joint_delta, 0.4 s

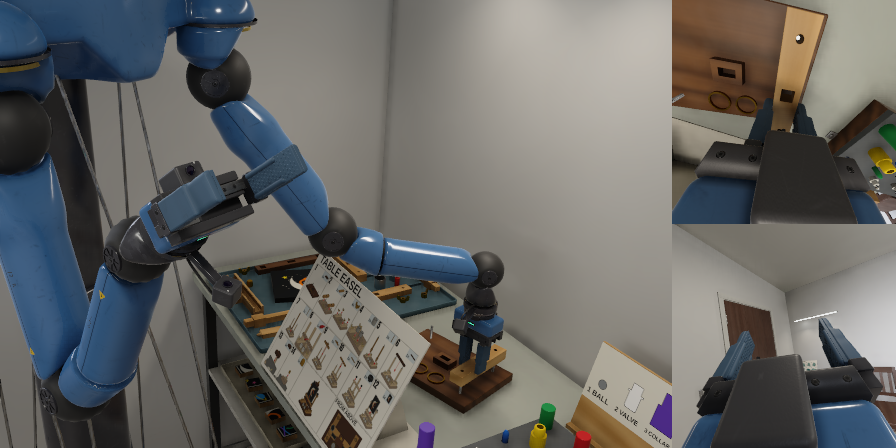R joints 8 10 144 -1 -28 0, 528 -278 730, 80 -11 59, -14 -99 0, 94. L joints 32 30 53 0 -83 41, 521 493 83, 0 0 -100, 96 -28 0, 31. Torso joints 797. Base. Camera 892 -756 943, -46 80 -40, 86 51 3

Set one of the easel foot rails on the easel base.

L500507468500525501469 B500500500
